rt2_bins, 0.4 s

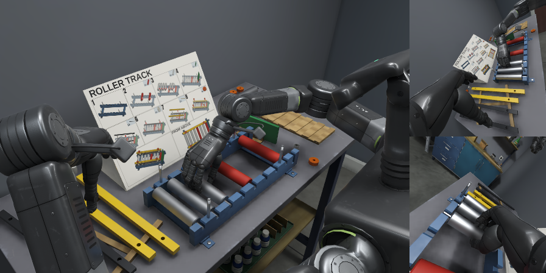R 479 98 60, 0 12 -99, 0 99 12, 29, tips 15 24 124, 21 68 126, 4 68 126, -12 67 122, -28 63 110. L 447 393 284, 11 -13 -99, -63 76 -17, 96, tips 15 12 123, 21 -106 124, 4 -106 125, -13 -107 122, -28 -104 102. Base. Camera 1 607 693, 57 -60 -56, -72 -70 2

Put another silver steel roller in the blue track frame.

0 128 128 127 128 128 128 170 127 111 132 128 137 130 128 134 129 128 132 129 128 130 128 128 128 128 128 128 128 0 128 128 128 128 128 128 128 128 128 128 128 128 128 128 128 128 128 128
